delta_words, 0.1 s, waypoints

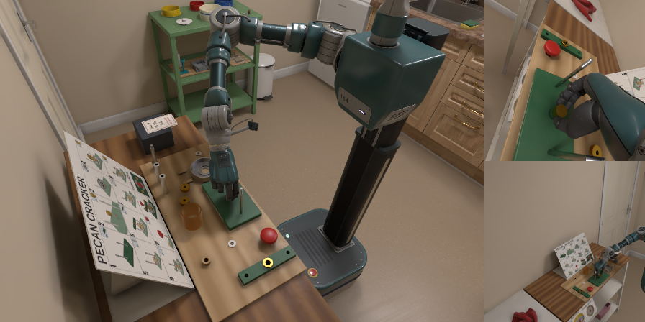R -25 689 572, 0 100 -1, 22 -1 -97, 17, tips 15 29 124, 24 62 126, 6 60 124, -10 43 56, -22 42 50. Base. Camera 746, 1 70 71, 100 -2 0

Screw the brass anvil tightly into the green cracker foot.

R right 2 ccw 8 tipleft 1 open 5t499497500i500502499m500502500r500500500l500500500 B501499500
